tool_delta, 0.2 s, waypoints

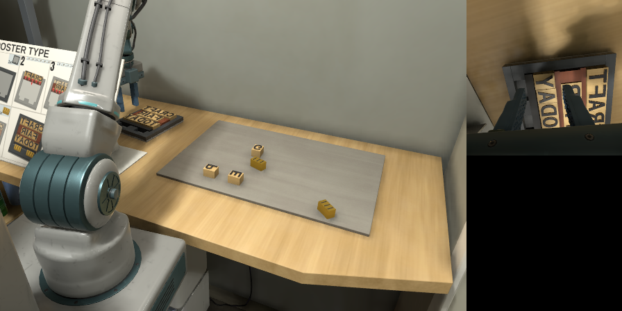R -307 434 1028, 1 100 0, 56 0 83, 45. Base. Camera 503, 1 51 86, 100 -2 0

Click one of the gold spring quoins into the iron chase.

R356503491500500565501 B500500500
